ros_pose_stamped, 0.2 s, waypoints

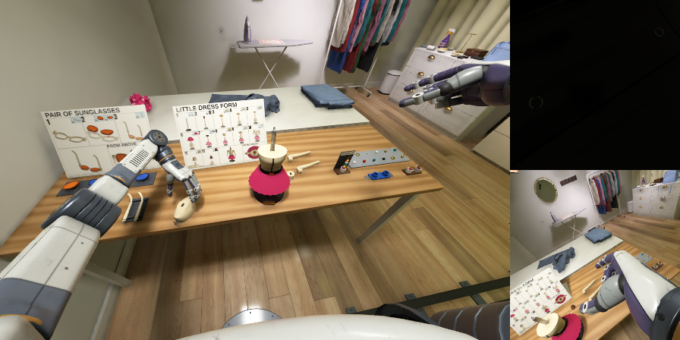R 459 -402 462, 58 58 -57, 71 -71 0, 57, tips 15 -2 125, 15 96 126, 6 44 74, -10 40 66, -21 39 60. L 546 213 78, -42 10 -90, 40 91 -9, 91, tips 15 6 125, 21 -100 126, 3 -100 126, -13 -100 122, -28 -100 105. Base. Head -8 46. Camera 130 -11 613, 69 -10 -72, -14 -99 0
right_pose: {position: {x: 0.4585, y: -0.4015, z: 0.4617}, orientation: {x: -0.819, y: -0.340, z: -0.427, w: 0.178}}
right_gripper: {position: 0.0571}
right_thumb: {thumb_x: 0.0148, thumb_y: -0.0025, thumb_z: 0.1246}
right_index: {index_x: 0.0154, index_y: 0.0956, index_z: 0.1257}
right_middle: {middle_x: 0.0061, middle_y: 0.0437, middle_z: 0.0743}
right_ring: {ring_x: -0.0097, ring_y: 0.0400, ring_z: 0.0661}
right_little: {little_x: -0.0212, little_y: 0.0393, little_z: 0.0597}
left_pose: {position: {x: 0.5461, y: 0.2125, z: 0.0780}, orientation: {x: -0.210, y: -0.952, z: -0.004, w: 0.222}}
left_gripper: {position: 0.0914}
left_thumb: {thumb_x: 0.0149, thumb_y: 0.0064, thumb_z: 0.1246}
left_index: {index_x: 0.0210, index_y: -0.0999, index_z: 0.1257}
left_middle: {middle_x: 0.0035, middle_y: -0.1002, middle_z: 0.1258}
left_ring: {ring_x: -0.0125, ring_y: -0.1002, ring_z: 0.1218}
left_little: {little_x: -0.0277, little_y: -0.1001, little_z: 0.1046}
base: {forward: 0.0000, left: 0.0000, turn_left: 0.000}
head: {pan: -0.141, tilt: 0.799}

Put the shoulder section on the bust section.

right_gripper: {position: 0.0577}
right_middle: {middle_x: 0.0061, middle_y: 0.0437, middle_z: 0.0744}
right_ring: {ring_x: -0.0097, ring_y: 0.0400, ring_z: 0.0662}
right_little: {little_x: -0.0211, little_y: 0.0393, little_z: 0.0597}
left_pose: {position: {x: 0.5408, y: 0.2132, z: 0.0589}, orientation: {x: -0.215, y: -0.952, z: -0.001, w: 0.218}}
left_gripper: {position: 0.0908}
left_thumb: {thumb_x: 0.0149, thumb_y: 0.0063, thumb_z: 0.1246}
left_middle: {middle_x: 0.0035, middle_y: -0.1004, middle_z: 0.1258}
left_ring: {ring_x: -0.0125, ring_y: -0.1004, ring_z: 0.1217}
left_little: {little_x: -0.0276, little_y: -0.1003, little_z: 0.1049}
